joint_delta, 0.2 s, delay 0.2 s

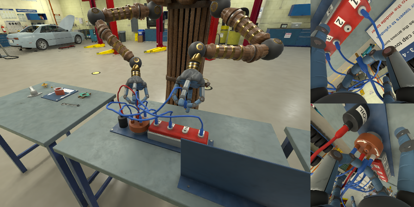R joints 42 89 -135 118 1 -44 14, 684 -116 156, 65 32 -70, -43 90 1, 10, tips 0 -14 161, 116 0 177, 2 15 161, -115 0 177. L joints 54 62 -98 116 27 -77 -26, 749 186 241, 62 0 -78, 0 100 0, 10, tips 0 15 160, 116 0 177, 0 -15 160, -118 0 177. Torso joints 534. Base. Camera 1316 283 592, -79 -34 -51, -39 92 -2

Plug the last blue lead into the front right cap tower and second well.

R466494503450530525496490t500514489i501500500m498479483r499500499 L513463444438442574502490t500488490i500500500m499521483r500500500 T499 B500500500
